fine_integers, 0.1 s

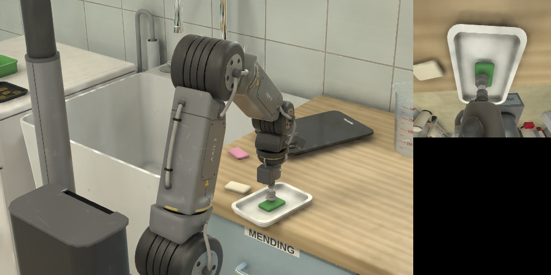R 438 74 23, 0 0 -100, 15 -99 0, 40. Camera -656 -692 789, 68 60 -42, 65 -76 -2
43773,7374,2318,-31313,-2299,64,4000

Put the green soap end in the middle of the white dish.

45518,9617,4476,-31037,-4740,46,4000
